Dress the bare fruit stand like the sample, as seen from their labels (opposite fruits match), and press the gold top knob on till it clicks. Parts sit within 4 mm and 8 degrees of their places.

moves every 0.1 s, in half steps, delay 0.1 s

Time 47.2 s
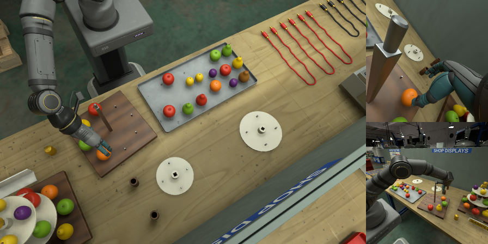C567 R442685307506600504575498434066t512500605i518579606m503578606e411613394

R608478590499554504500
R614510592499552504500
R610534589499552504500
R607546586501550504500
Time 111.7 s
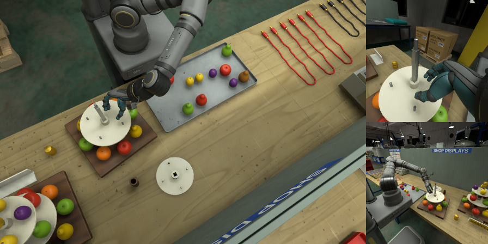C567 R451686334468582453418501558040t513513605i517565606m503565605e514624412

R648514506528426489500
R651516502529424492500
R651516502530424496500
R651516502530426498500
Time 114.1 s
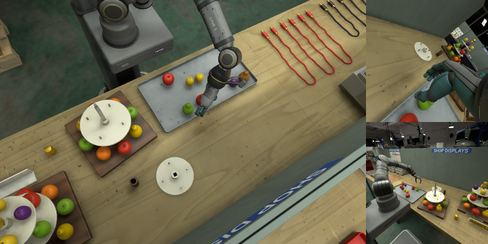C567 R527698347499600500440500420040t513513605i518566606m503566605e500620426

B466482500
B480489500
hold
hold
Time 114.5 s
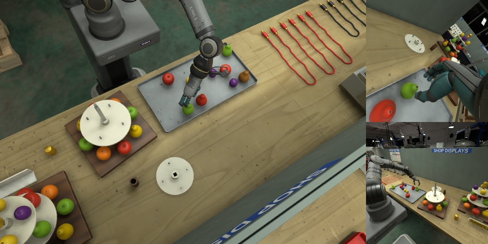C567 R515698355500600500440500420040t513513605i518566606m503566605e486620434

hold
hold
hold
hold
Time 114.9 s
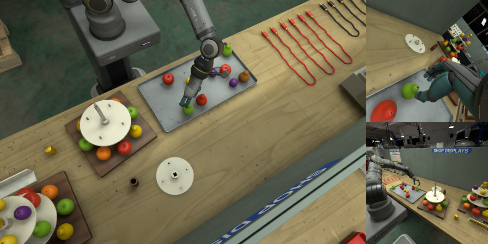C567 R515699354499600500440500420040t513513605i518566606m503566605e486620434

hold
R496510499500480500500t500495500i500505500m500505500
R494518498501464498500t500490500i500510500m500511500
R496516501501464498500t500489500i500511500m500511500
hold
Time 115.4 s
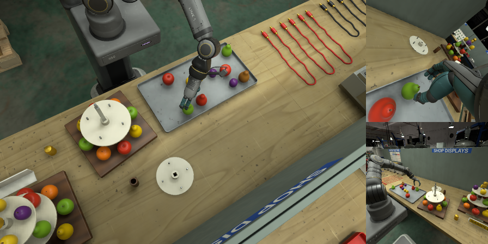C567 R515700354500600500450500413053t512507605i518572606m503573605e485619435

R498502499
hold
hold
hold
R499530498
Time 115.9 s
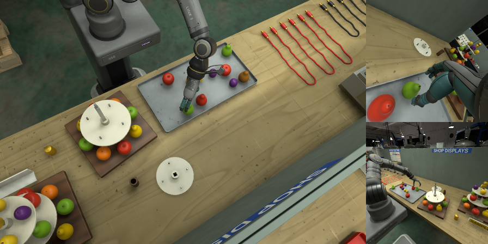C567 R515701354500600500455500411064t512501605i518577606m503577605e484618436

R499560498
R499576498
R499570498
R498552499
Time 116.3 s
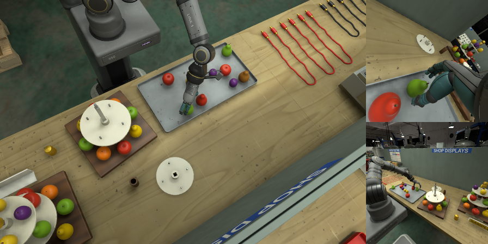C567 R515710354500600500455500411064t512501605i518577606m503577605e486622435

R498536499
hold
R498508499
hold
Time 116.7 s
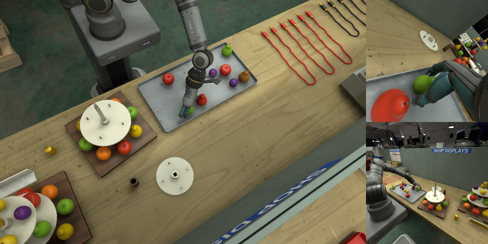C567 R515716354500600500455500411064t512501605i518577606m503577605e489626434

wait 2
R499500498t500501500i500498500m500497500
Rt500506500i500493500m500492500
Rt500510500i500489500m500488500
Rt500510500i500489500m500488500
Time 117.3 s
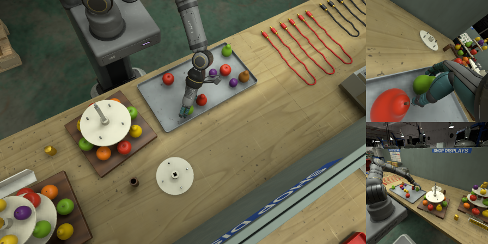C567 R515716354500600500455500411060t513502605i518575606m503574605e489626434

Rt500509500i500489500m500488500
R498494499t500505500i500488500m500488500
R498468499t500501499i500499499m500500499
R492438500t500508499i500498499m500501499
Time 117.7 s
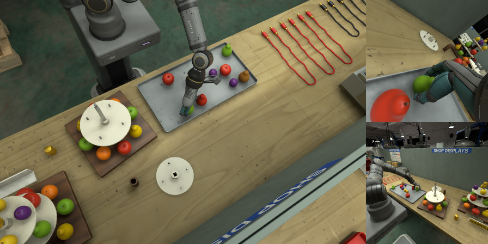C567 R515716354500600500455500411042t513508605i518564606m503562606e489626434

R459416499500502500500t501515498i499497498m501501498
R419414500500506500500
R384422501500508500500t501514499i499491499m500494499
R365434502502510501500t501512499i500490499
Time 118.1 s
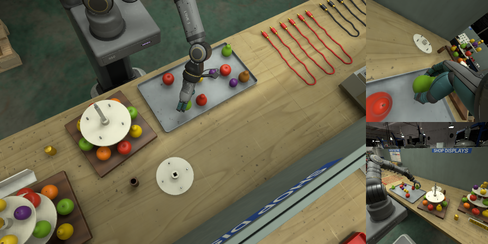C567 R509705354500600500454500411042t513510604i518565605m504565605e484617436

R356442502501510502500
R352446501501512502500t501513499
R352446501499512502500
R350444502499512502500
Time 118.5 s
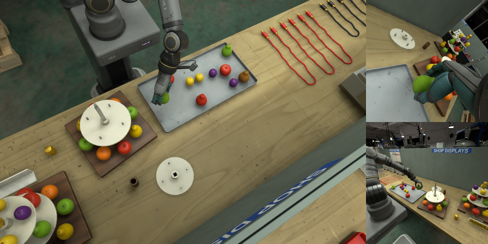C567 R486694354500600500449500414041t513510605i518564605m503563605e472605440

R350446502500512500500
R351448500502512501500
R352450494501510502500
R353452484501510502500
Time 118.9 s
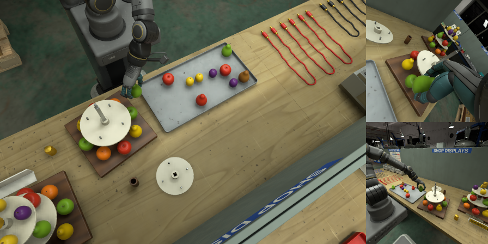C567 R462685355501600500444500417041t513509605i518564605m503563605e459596443

R356460464499510502500
R366470446499512502500
R397486436499510502500e461482431
R433500436499508502500e457484424
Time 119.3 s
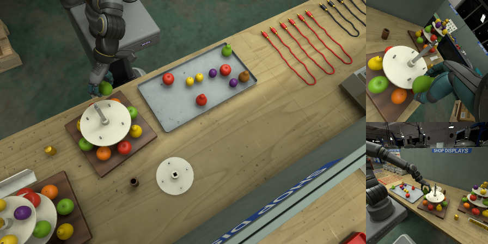C567 R438678350501600501439501421041t513509605i518564605m503563605e451592441

R459508437499506502500
R470508436498506501500
R475516433e509510430
R478532431496506499500
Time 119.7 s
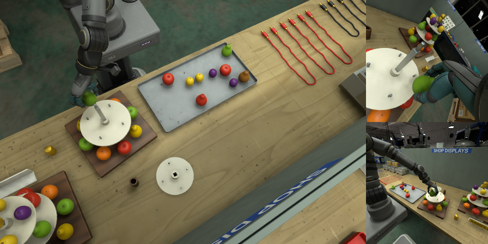C567 R428679340500600501436501423041t513509605i518564605m503563605e443590428

R482540445
R489532466500504500500
hold
hold
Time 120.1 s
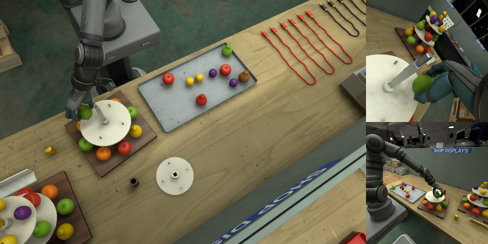C567 R425684330500600500434500425041t513509605i518564605m503563605e450594417

hold
Rt500514498i499492499
hold
hold
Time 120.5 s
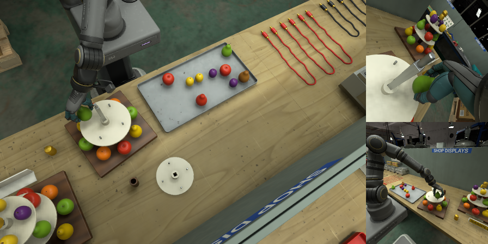C567 R425684330500600500433500425041t513510605i518564605m503563605e450594416

R500500500
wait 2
R499504498505500497500
R499508496509500496500
R497514495509500496500
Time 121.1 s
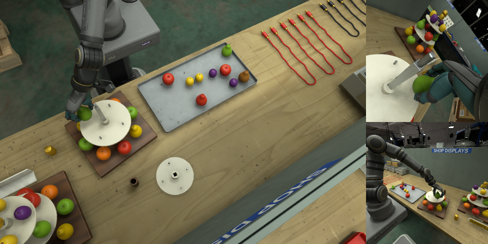C567 R425684330500600501434500425041t512510604i517564605m503563605e450594416

R499520498507500498500
R499522498
R499522498
R499518496
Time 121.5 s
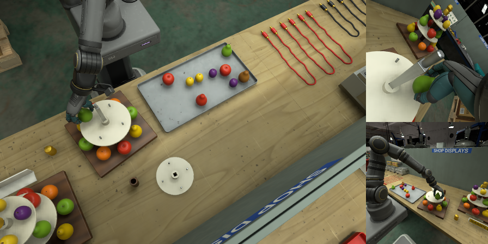C567 R425687330501600505433505426041t512510604i517564605m503563605e450595413

R499514496
hold
hold
hold
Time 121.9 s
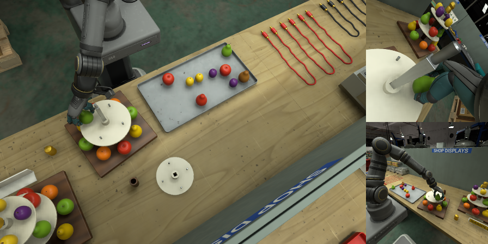C567 R425690329502600505433505426041t512510604i517564605m503563605e451596411

Rt500510499i500494499m501496499
R500498500t500503500i500498500m500499500
Rt500499500i500501500m500501500
Rt500499500i500502500
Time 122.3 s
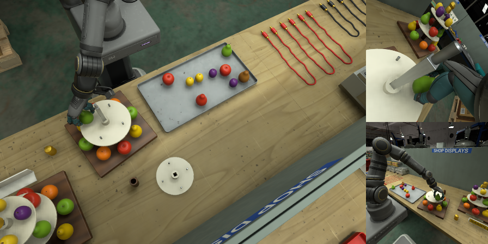C567 R425690329502600505433505426043t512509604i518564606m503563605e451596411

Rt500499500i500502500m500502500
R501494498t500498500i500502500m500503500
R501468498t500495500i500507500m500507500
R502436499t500491500i500512500m500513500
R516400511500498500500t500493500
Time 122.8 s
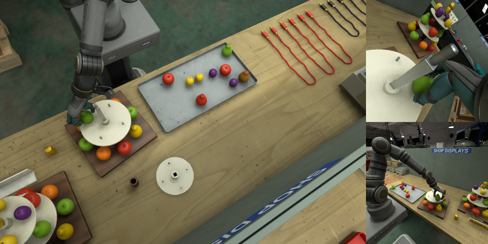C567 R425689329502600505433505425049t512506605i518568606m503568605e451596412

R534380526t500497500
R562390553500496500500e347466574
R583416573e323484553
R601444586498498501500e348500530
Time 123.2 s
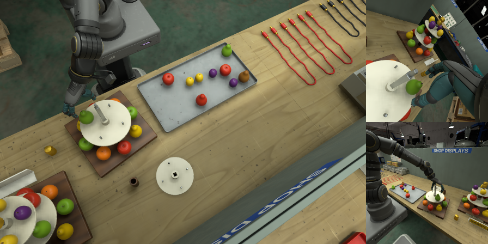C567 R430671333502600505435505425066t512500605i518578606m503578605e437589423

R611462593496498501500e406508516
R620484600498496501500e458504509
R621504602498496501500e497500503
R619526602499496502500e527496499
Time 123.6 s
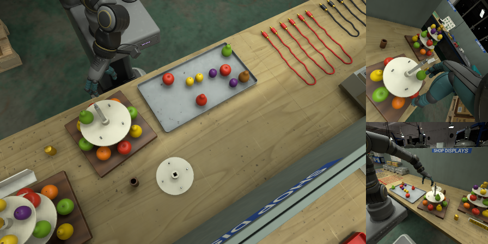C567 R448663348502600503436503423066t512500605i518578606m503578605e416590427

R615544601499496502500e552494498
R612562598e575492500
R609572595500496500500
R604584589500496500500
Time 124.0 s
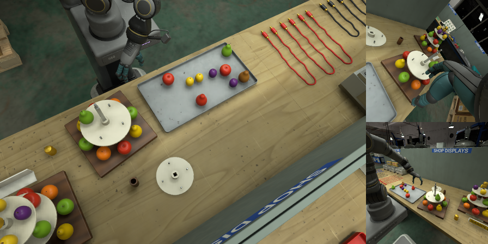C567 R467669365500600502438501422066t512500605i518578606m503578605e423589427

R601590586
R594600580500496500500
R583606573
R562606555498496499500
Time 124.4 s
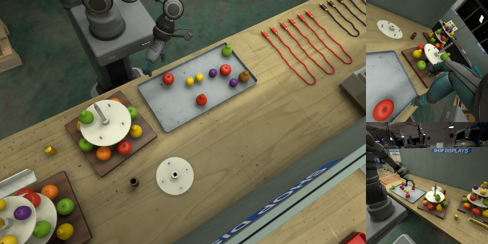C567 R485684380500600501439500421066t512500605i518578606m503578605e443590430

R542596537
R520566518
R509534507
hold
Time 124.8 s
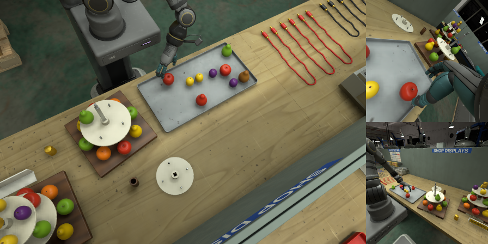C567 R493700388499600499440499420066t512500605i518578606m503578605e460596435

hold
hold
R499524498
R501548498
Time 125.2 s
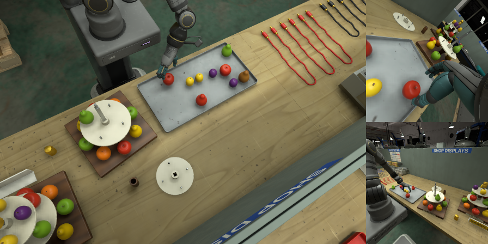C567 R494701388500600500440500420066t512500605i518578606m503578605e461596435

R501564498
R500562500
R498548499
R498534499
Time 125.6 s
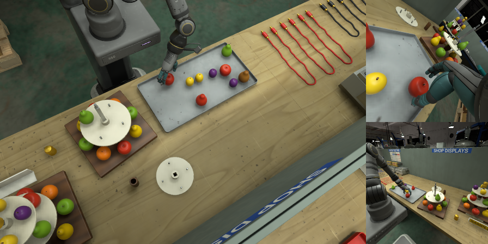C567 R494711388500600500440499420066t512500605i518578606m503578605e468601436

R499518498
R499508498
hold
hold
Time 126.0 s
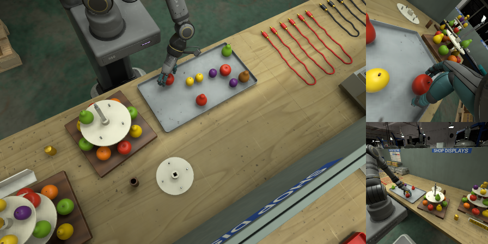C567 R494715388500600500440500420066t512500605i518578606m503578605e471603436

Rt500502500i500498500m501497500
R498502499t500508500i500493500m501492500
Rt500512500i500489500m500488500
Rt500511500i500489500m500488500
R501500498t500510500i500489500m500488500
R501494498t500498500i500491500m500493500
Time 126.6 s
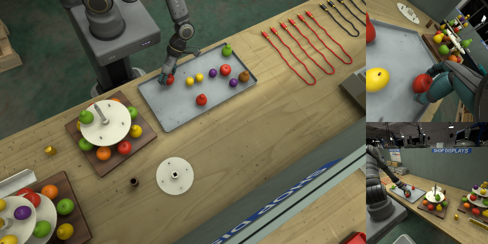C567 R494715388500600500440500420046t512510605i518568606m503568606e471603436

R499466498t501504499i500499499m500500499
R494434490t501511499i500498499m500500499
R476414458500508500500t501517498i500497499m500500499
R455412421500514500500t501514499m500497499
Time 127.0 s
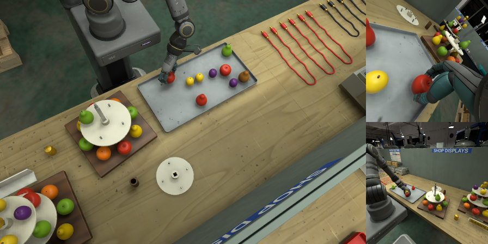C567 R494711388500600500441500420044t513509604i518566605m503566605e468601436

R437422389502522501500t500513499i500491499m500494499
R427430374500524500500
R424438369500526500500
R423440366500526500500
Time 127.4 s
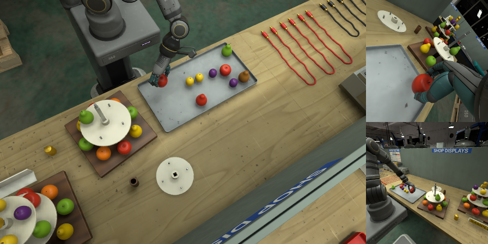C567 R485697372500600501433500426043t513511605i518566605m503566605e458595430

R423442366500526500500
R423442366499526502500
R423442366498526501500
R422442368498526501500
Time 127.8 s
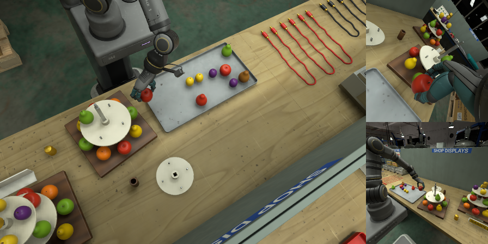C567 R473687350500600501422501437043t512510605i518566605m503566605e456595422

R418446369498526499500
R411454372500526500500
R398474382500526500500
R389496399498524499500
